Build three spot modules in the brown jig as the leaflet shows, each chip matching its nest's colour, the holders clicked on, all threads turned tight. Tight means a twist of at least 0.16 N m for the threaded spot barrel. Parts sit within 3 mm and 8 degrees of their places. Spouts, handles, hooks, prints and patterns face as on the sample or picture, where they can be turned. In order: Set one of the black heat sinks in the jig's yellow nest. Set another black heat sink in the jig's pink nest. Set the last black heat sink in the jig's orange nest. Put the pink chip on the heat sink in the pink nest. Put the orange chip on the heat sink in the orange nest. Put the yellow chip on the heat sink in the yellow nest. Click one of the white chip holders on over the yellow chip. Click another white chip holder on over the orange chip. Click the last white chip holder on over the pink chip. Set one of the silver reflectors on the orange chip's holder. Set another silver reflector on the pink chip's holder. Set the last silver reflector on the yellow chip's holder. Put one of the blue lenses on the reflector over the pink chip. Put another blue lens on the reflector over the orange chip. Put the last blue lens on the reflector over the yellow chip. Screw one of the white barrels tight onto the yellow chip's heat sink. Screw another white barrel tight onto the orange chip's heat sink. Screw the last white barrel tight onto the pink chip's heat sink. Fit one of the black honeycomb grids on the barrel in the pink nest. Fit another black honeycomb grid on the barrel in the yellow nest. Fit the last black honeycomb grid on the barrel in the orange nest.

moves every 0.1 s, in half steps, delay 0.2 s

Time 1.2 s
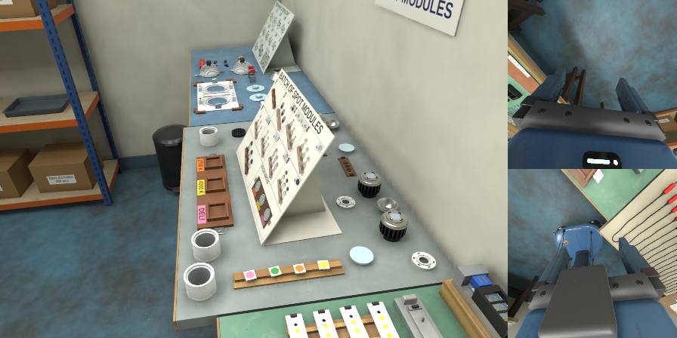C534 R486600178500600500588500453094e450565110 L415598270500600500412500547094e377550201

hold
R498500492
R494504478
R488508453
R482512427 L499498498
R476514407
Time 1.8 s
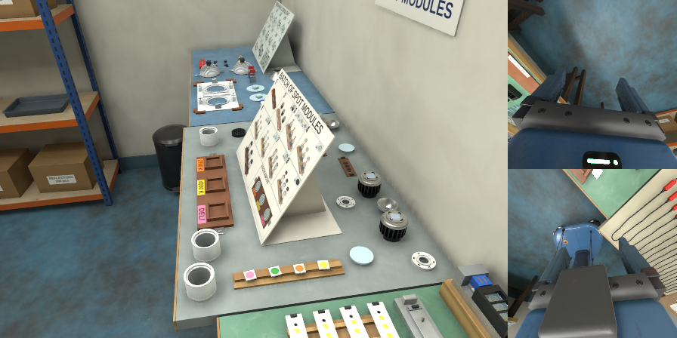C534 R484601172500600500588500453094e448566105 L415598271500600500412500547094e377550201

R473516397
R475516405
R477514416
R483510438
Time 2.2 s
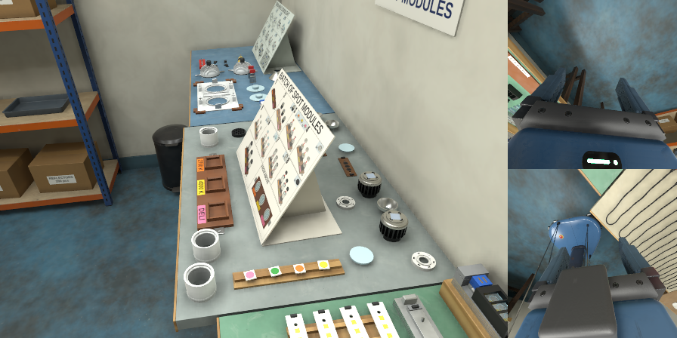C534 R479605151500600501588500453094e435563087 L415598270500600500412500547094e377550201

R491506461
R495504480
hold
hold
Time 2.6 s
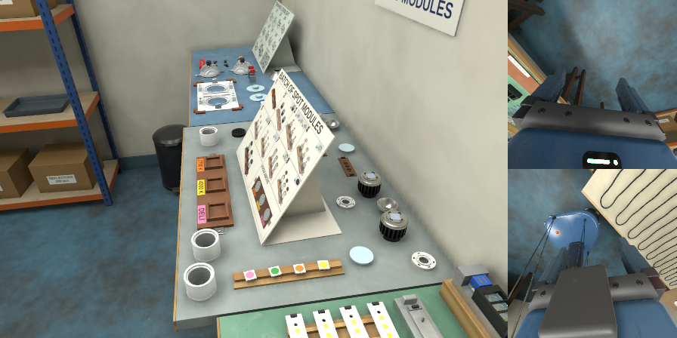C534 R476606142500600500588500453094e427559079 L415598270500600500412500547094e377550201

hold
hold
B501501500
B503503499
B505504498
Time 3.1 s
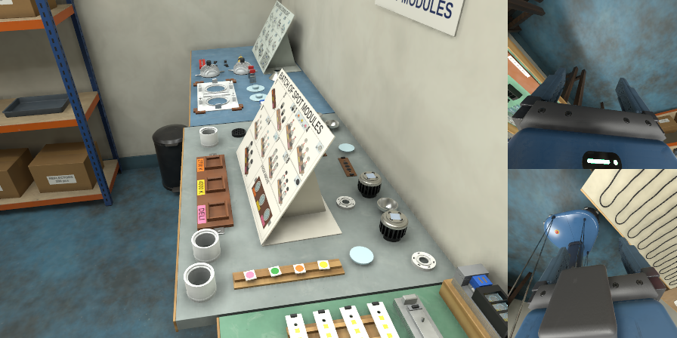C534 R476606141500600500588500453094e427559080 L415598270500600500412500547094e377550201

B507506498
B508507498
B510508498
B511509497
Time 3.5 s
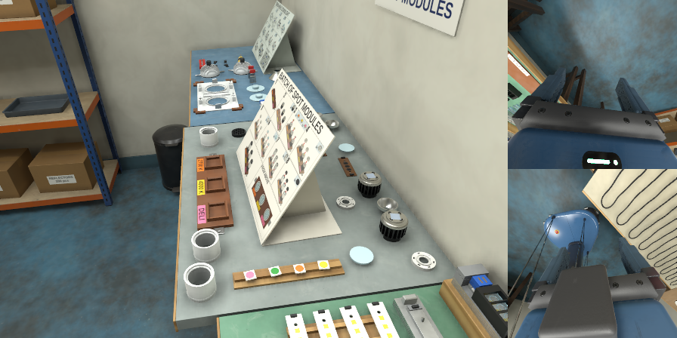C534 R476606144500600500588500453094e426559083 L415598273500600500412500547094e376550205

B512510497
B513512496
B515513496
B517514495
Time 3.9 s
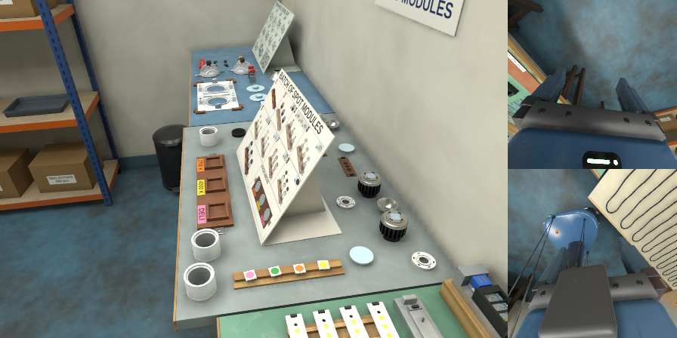C534 R475606150500600500588500452094e424559090 L415598280500600500412500548094e376550212

B519515495
B520517495
B521518495
B522519494
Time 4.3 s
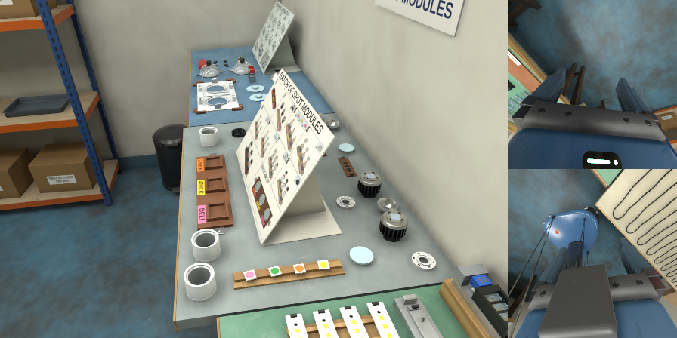C534 R473606158500600500587500451094e422559099 L415598289500600500413500549094e375550222

B523520493
B525521493
B526522493
B527523493
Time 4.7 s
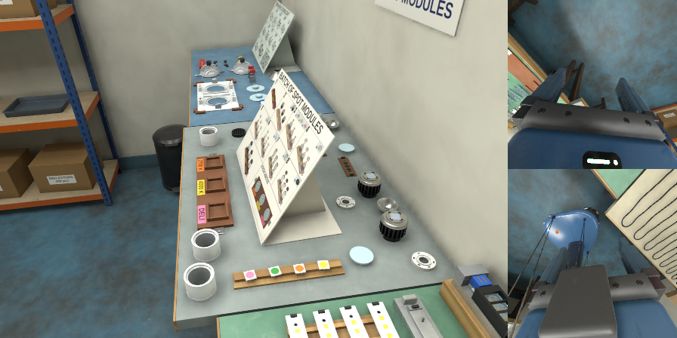C534 R471606170500600500586500449094e418559112 L416598302500600500414500551094e375550236

B528524492
B530525492
B531526492
B532526492
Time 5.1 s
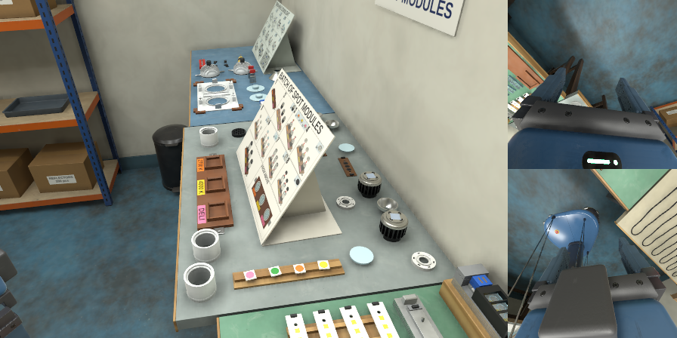C534 R469606184500600500585500447094e415559128 L417598317500600500415500553094e374550252

B533527491
B534528491
B534529491
B535530490
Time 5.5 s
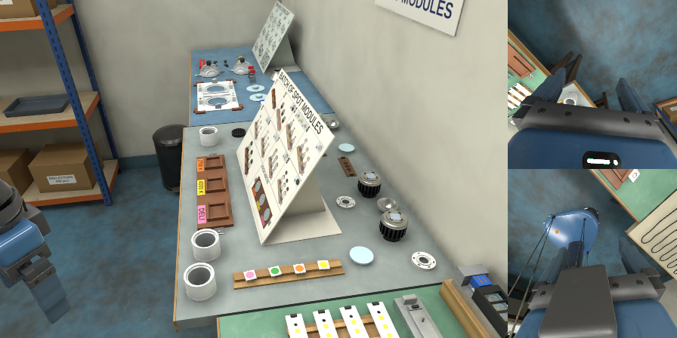C534 R467606200500600500583500445094e412559146 L419598334500600500417500555094e374550271

B536531490
B537531490
B538531490
B538532490
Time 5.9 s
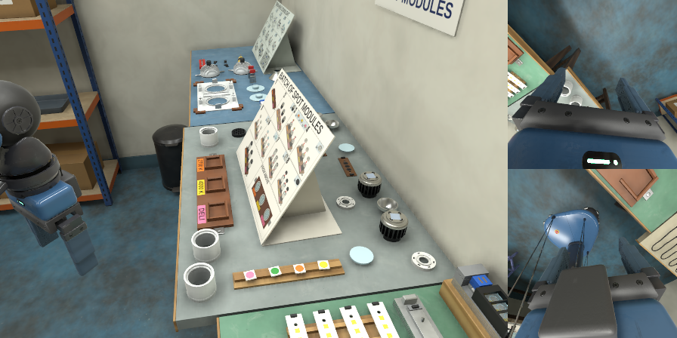C534 R465606218500600500582500442094e408559166 L421598354500600500418500558094e374550292

B539533489
B540533489
B540534489
B540534490
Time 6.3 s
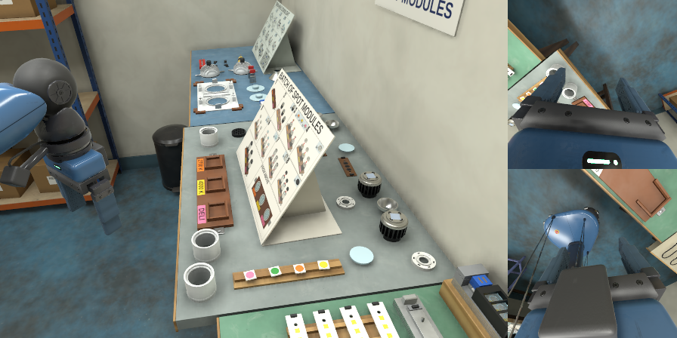C534 R464606238500600500580500440094e405559187 L424598375500600500420500560094e376550315

B540534489
B541534489
B541535489
B542535489
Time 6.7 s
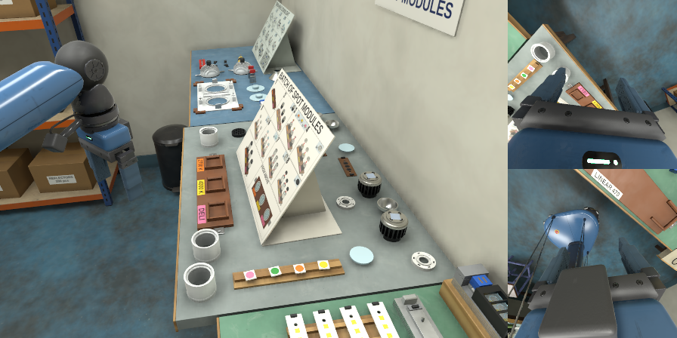C534 R464606258500600500578500437094e403559210 L428598397500600500422500563094e378550339

B542535488
B542535488
B542535489
B542535489
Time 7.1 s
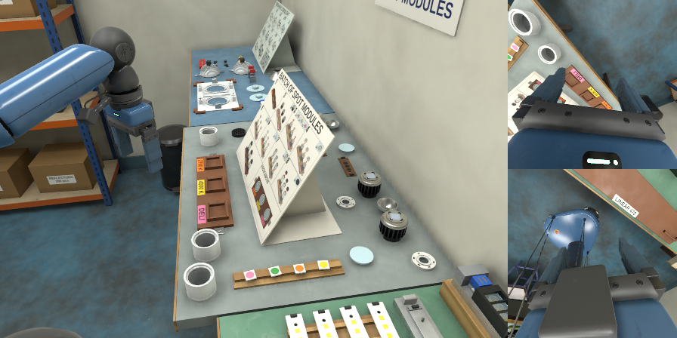C534 R464606279500600500575500434094e402559233 L433598419500600500425500566094e381550363

B542535489
B541535489
B541535489
B541534489
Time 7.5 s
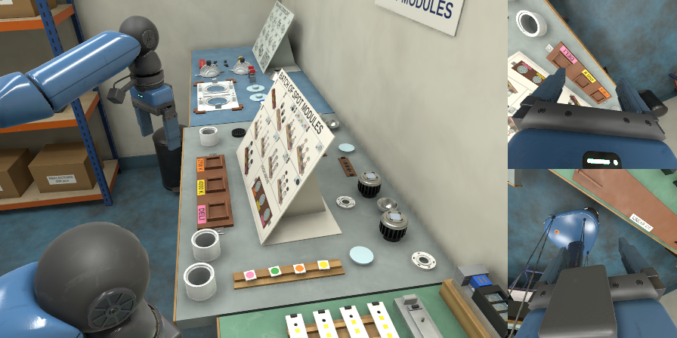C534 R465606301500600500573500432094e401559257 L439598441500600500427500568094e385550387

B541534489
B540534489
B540533489
B540533489
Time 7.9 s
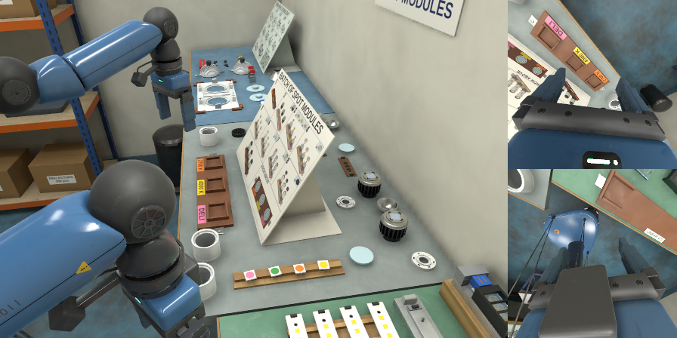C534 R466606321500600500571500429094e401559279 L445598463500600500429500571094e389550410

B539533490
B538532490
B537531490
B537531490
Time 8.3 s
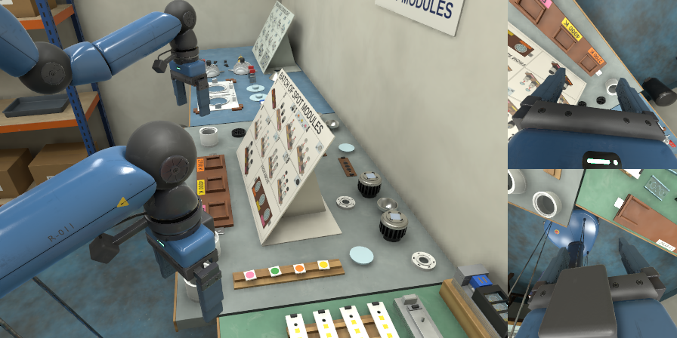C534 R469606341500600500568500427094e402559301 L452598483500600500432500573094e395550432

B536530490
B535529490
B534529491
B534529491
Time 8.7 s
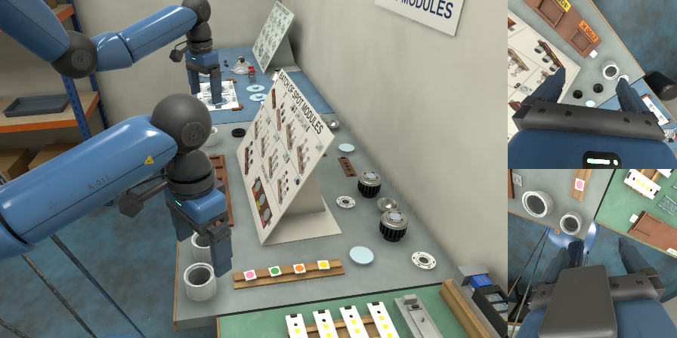C534 R471606359500600500566500425094e403559321 L459598502500600500434500575094e400550453

B533527491
B531526492
B530526492
B529525492
